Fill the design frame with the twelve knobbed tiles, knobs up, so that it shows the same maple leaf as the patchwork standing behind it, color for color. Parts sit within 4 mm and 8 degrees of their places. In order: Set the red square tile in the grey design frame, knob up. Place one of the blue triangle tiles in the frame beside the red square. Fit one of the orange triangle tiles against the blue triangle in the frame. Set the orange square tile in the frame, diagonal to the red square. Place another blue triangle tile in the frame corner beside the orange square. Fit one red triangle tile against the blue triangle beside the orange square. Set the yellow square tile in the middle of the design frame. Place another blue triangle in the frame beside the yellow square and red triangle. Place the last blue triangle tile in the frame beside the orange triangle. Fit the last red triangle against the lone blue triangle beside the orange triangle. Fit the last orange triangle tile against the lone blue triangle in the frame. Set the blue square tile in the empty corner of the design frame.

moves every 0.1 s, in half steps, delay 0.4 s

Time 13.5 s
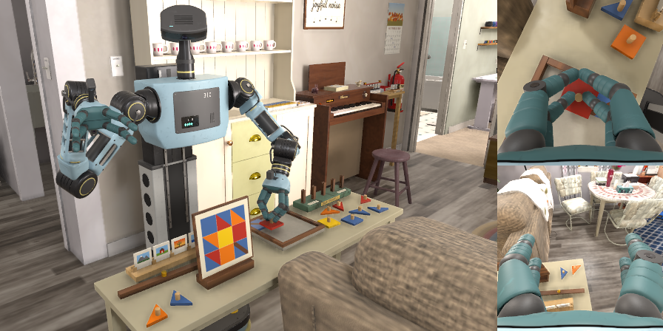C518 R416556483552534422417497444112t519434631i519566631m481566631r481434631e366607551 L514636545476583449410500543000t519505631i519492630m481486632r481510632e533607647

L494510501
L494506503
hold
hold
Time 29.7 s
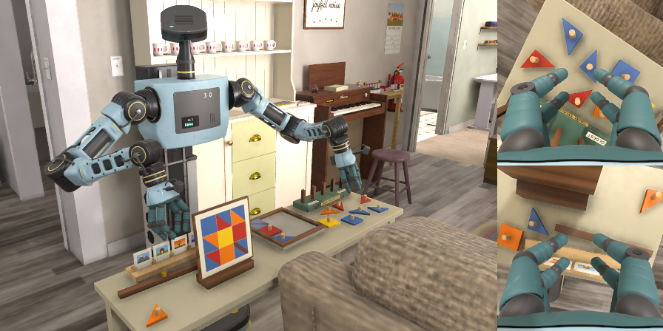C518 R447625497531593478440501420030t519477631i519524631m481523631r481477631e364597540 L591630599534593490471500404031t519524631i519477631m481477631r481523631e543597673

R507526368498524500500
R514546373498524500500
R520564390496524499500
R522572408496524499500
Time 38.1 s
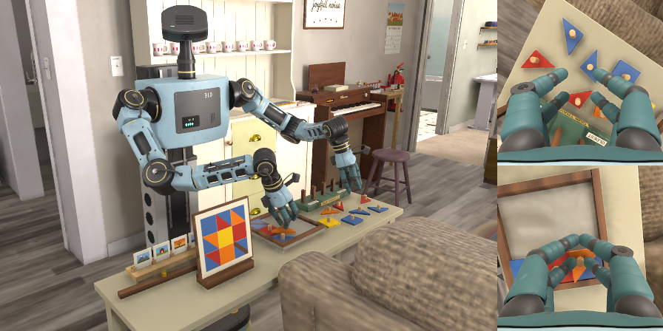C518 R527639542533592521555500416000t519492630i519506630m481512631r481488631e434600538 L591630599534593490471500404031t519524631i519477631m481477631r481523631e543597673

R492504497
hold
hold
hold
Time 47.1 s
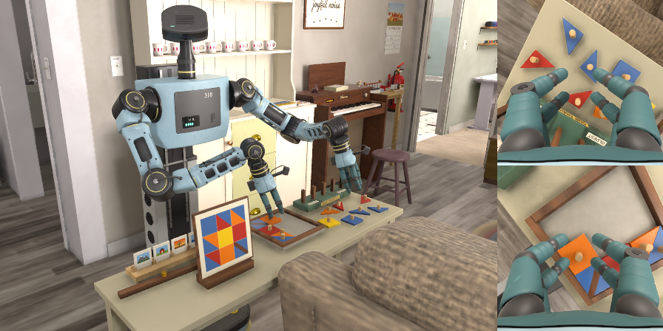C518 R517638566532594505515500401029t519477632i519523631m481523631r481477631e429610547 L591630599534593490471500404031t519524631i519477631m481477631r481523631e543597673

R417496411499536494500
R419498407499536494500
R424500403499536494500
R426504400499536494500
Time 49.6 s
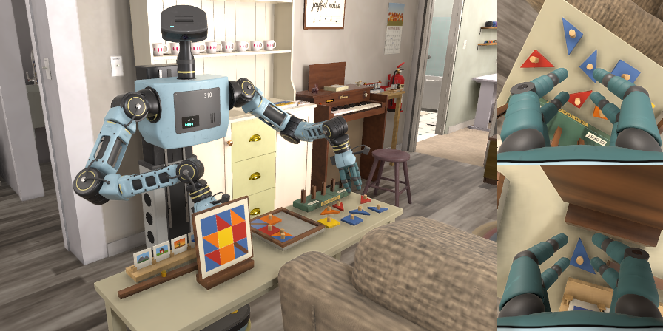C518 R478640512539589475447499415029t519477632i519523631m481523631r481477631e383608539 L591630598534593490471500404031t519524631i519477631m481477631r481523631e543597673

R498526502500500498500t500506500i500494500m500495500r500505500
Rt500506500i500494500m500495500r500505500
Rt500506500i500494500m500495500r500505500
Rt500506499i500494499m500495500r500505500
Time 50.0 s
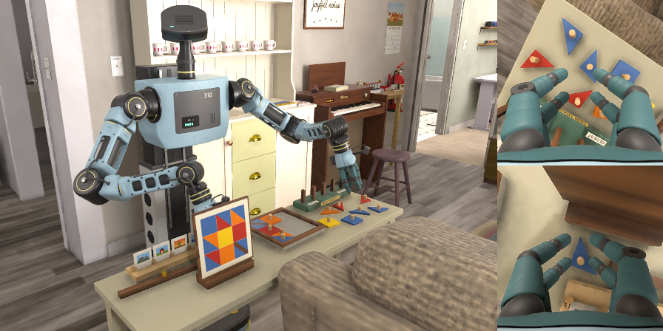C518 R478643513539588475446499416020t519482632i519518631m481519631r481481631e383608540 L591630599534593490471500404031t519524631i519477631m481477631r481523631e543597673

Rt500506499i500494499m500495500r500505500
Rt500506500i500495500m500495500r500505500
Ri500495500m500500499r500499500
Rt500501500i500499500m500497499r500502499
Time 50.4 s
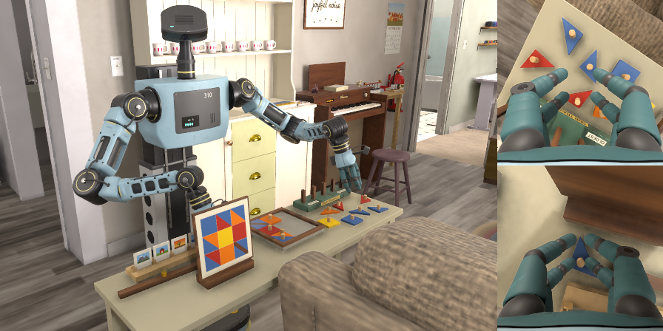C518 R478646513540588475446500416007t519489632i519512631m481514631r481486631e382609541 L591630599534593490471500404031t519524631i519477631m481477631r481523631e543597673

Rt500503498i500495497m500492497r500508497
Rt500502498m500493498r500507498
R500494502i500496498r500507498
R500480502
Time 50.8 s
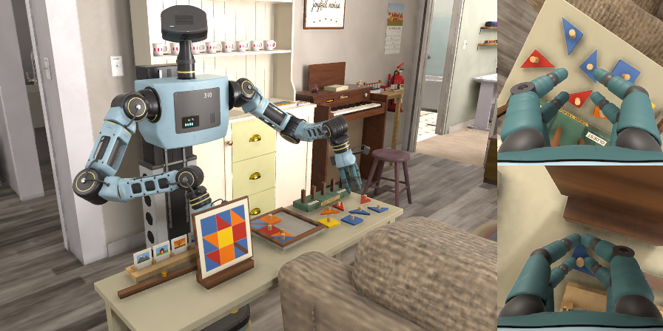C518 R478645513540588475447500416000t519494632i519508632m481513632r481487632e382609541 L591630599534593490471500404031t519524631i519477631m481477631r481523631e543597673

R503464506
R514442520
R527426538500498500500
R547426560500496500500e564506486
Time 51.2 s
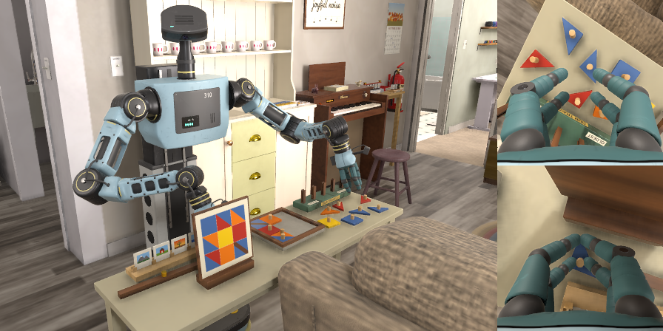C518 R478645513540588475447500416000t519494631i519507630m481512631r481488632e382609541 L591630598534593490471500404031t519524631i519477631m481477631r481523631e543597673

R560438580
R571462594500496500500
R576480601500496500500
R577492605502494500500
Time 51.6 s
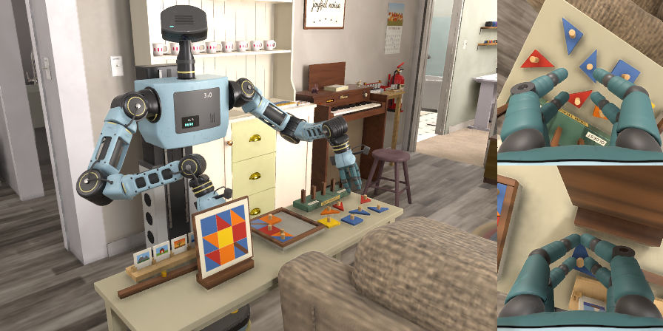C518 R481636516540588475447500415000t519494631i519507631m481512631r481488632e385609539 L591630598534593490471500404031t519524631i519477631m481477631r481523631e543597673

R577496605502494500500
R577498605e593510532
R577498603500494498500e590504534
R577500603e590500538
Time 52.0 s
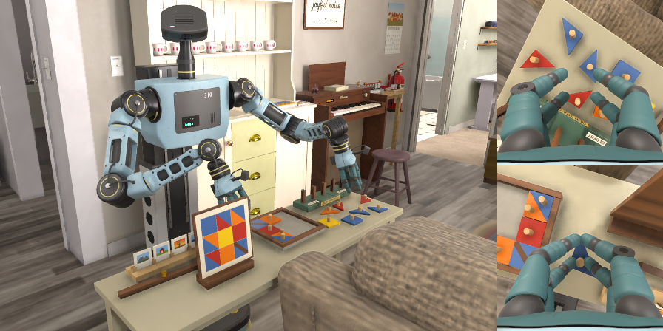C518 R493630532540588475449499414000t519494631i519507631m481512631r481488632e399611540 L591630599534593490471500404031t519524631i519477631m481477631r481523631e543597673

R577500603500494498500e587498545
R576506602e584496551
R576512602502494498500e578492554
R570520598e570490553
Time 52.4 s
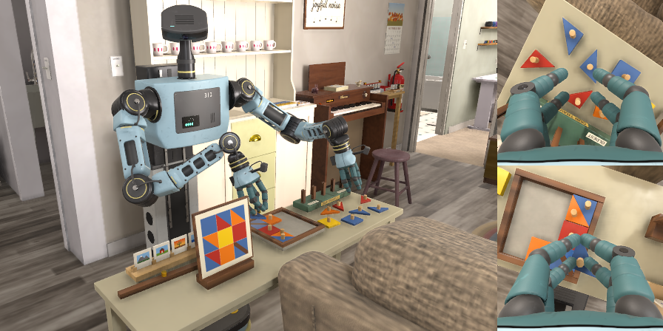C518 R507630549540588477451500413000t519494631i519507631m481512631r481488632e416614545 L591630599534593490471500404031t519524631i519477631m481477631r481523631e543597673

R565520587500494498500
R550520567
R532514547
R515508524502498498500
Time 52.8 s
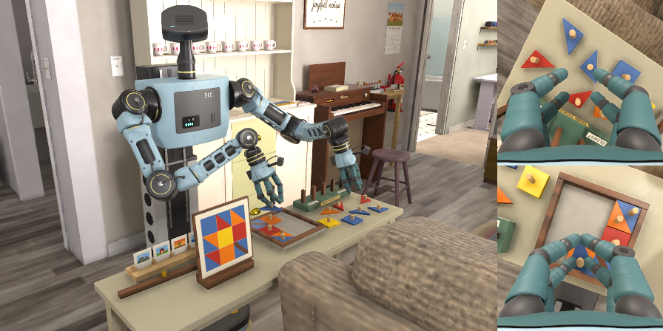C518 R520631566541588478453500412000t519494631i519507631m481512631r481488632e430613554 L591630599534593490471500404031t519524631i519477631m481477631r481523631e543597673

R505504511
hold
hold
hold
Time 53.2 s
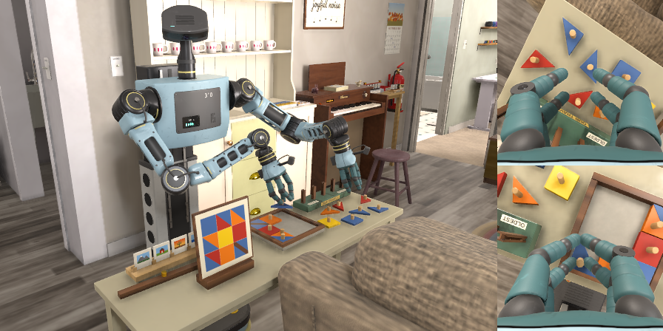C518 R529634577542588478455499411000t519494631i519507631m481512631r481488632e439611561 L591630599534593490471500404031t519524631i519477631m481477631r481523631e543597673

hold
hold
R496498499
R496498498
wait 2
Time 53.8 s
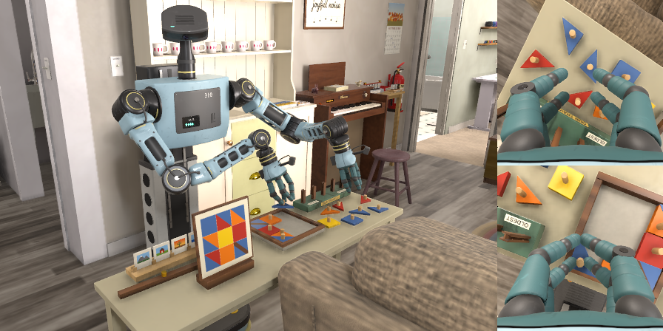C518 R529635578542588479456500410000t519494631i519507631m481512631r481488632e439611562 L591630599534593490471500404031t519524631i519477631m481477631r481523631e543597673

R496498499
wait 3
R498512500498498502500
R498526498498496502500
R498532498
R496530499
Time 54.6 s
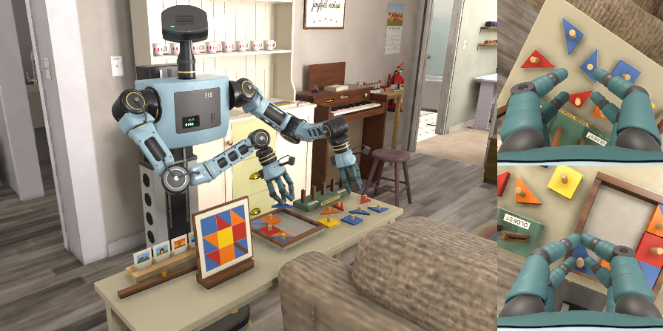C518 R529635578542588479456500410000t519494631i519507631m481512631r481488632e439611562 L591630599534593490471500404031t519524631i519477631m481477631r481523631e543597673

R496524501
R496518503
R498512504
R496508503
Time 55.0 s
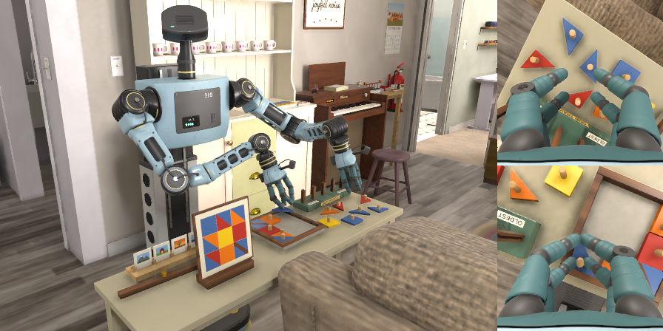C518 R529638577542588479457499410000t519494631i519507631m481512631r481488632e438612562 L591630599534593490471500404031t519524631i519477631m481477631r481523631e543597673

R496504503
hold
hold
hold
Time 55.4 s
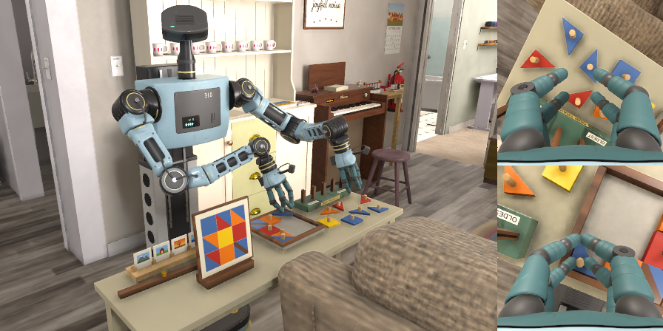C518 R529642578542588479457499410000t519494631i519507631m481512631r481488632e437613562 L591630599534593490471500404031t519524631i519477631m481477631r481523631e543597673

R498498500i500497499m500494498r500506498 L502498502
Rt500493501i500506501m500503500r500497500 L503500506
R498496500t500476502i500523502m500519501r500481501 L507500509500498500500
Rt500466501i500534501m500529500r500471500 L507500509
Rt500471499i500530499m500527499r500473499 L507500509
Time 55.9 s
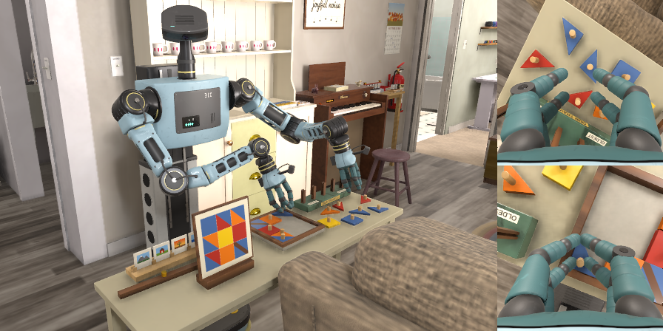C518 R529642578542588479457499410000t519494631i519507631m481512631r481488632e437613563 L591630599534593490471500404031t519524631i519477631m481477631r481523631e543597673

R498494500 L507500509
R496482499m500508499 L510502513500498498500
R492468497 L516504518
R481446488500500502500i500501500e506490483 L522508521500496500500
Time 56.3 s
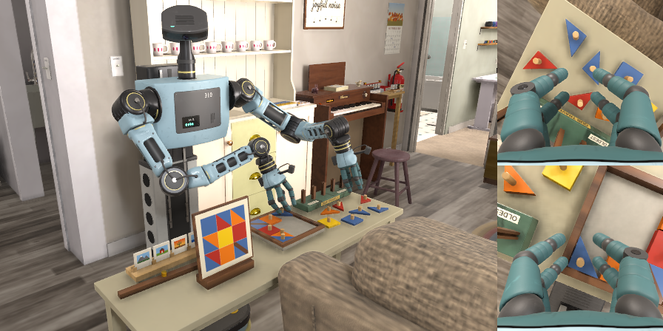C518 R529642578542588479457499410045t519468633i519530633m481531632r481469633e437613563 L593631600534593490471500404031t519524631i519477631m481477631r481523631e543597673

R469426476e503488474 L523508523
R451408461501500504500e497488463 L525510523500496500500
R436402447501500504500 L525510525
R425404440503500504500 L525510525500496498500
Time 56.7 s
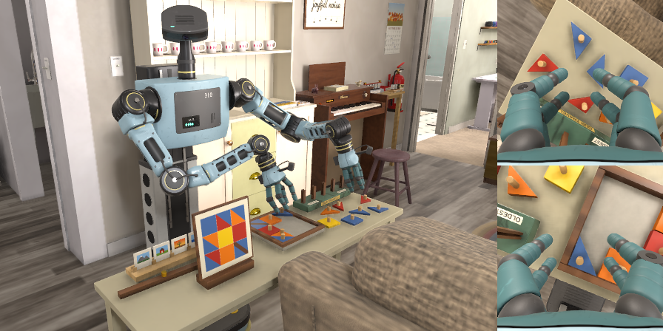C518 R528639578542588479457499410069t519458631i519543631m481542631r481457631e437613562 L595631602535593490472500404031t519524631i519477631m481477631r481523631e543596675

R420416435501500506500 L525510525
R416438433501500506500 L525512525
R416462433501500506500e454496450 L525514525500498500500
R416482433501500506500e441494440 L525514525500496500500
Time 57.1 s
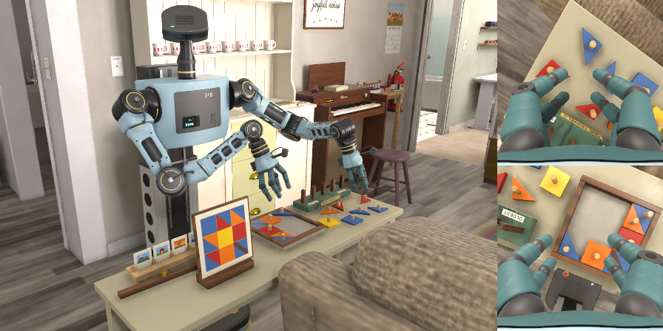C518 R521624571541589480457499410069t519457631i519543631m481543631r481457631e437611557 L600633606534593491474500403031t519524631i519477631m481477631r481523631e544596676

R416492433501500506500e431490439 L525512525
R416498433501500506500e425488440 L523512525
R416500433501500506500e415480437 L521512523500498498500
R416504433501502506500e406468431 L516510518
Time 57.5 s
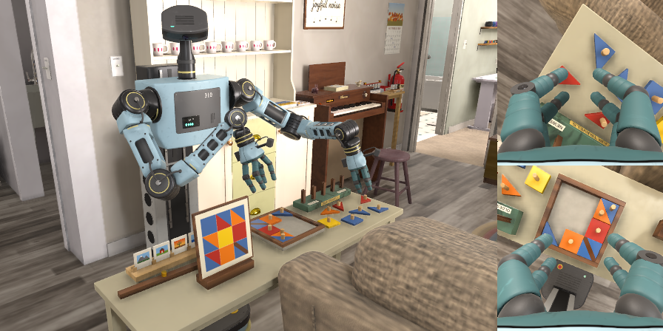C518 R507614561538591482458500409069t519457631i519543631m481543631r481457631e431611550 L604636610535593491475500403031t519524631i519477631m481477631r481523631e544595678

R418506433501502506500e398454430 L512508514500498500500
R421508437503500506500e394446434 L509506511500498500500
R429510442e398440445 L507506509
R443508456503500504500e420454461 L507506509
